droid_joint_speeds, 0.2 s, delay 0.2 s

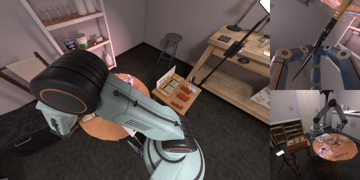R joints -42 33 111 -73 95 66, 412 87 193, 39 -90 -19, 92 39 0, 4, tips 0 -13 146, 8 7 144, -5 6 145. Torso joints 166. Base. Head -45 55. Camera 31 159 665, 40 -40 -82, -71 -71 0

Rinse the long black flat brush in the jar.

[-0.10, 0.03, -0.05, 0.08, 0.06, 0.00, 1.00, 0.000, 0.000, 0.000, 0.000, 0.000, 0.000, 0.000, 0.000, 0.000, 0.000, 0.000, 0.000, 0.00, 0.00, 0.00]
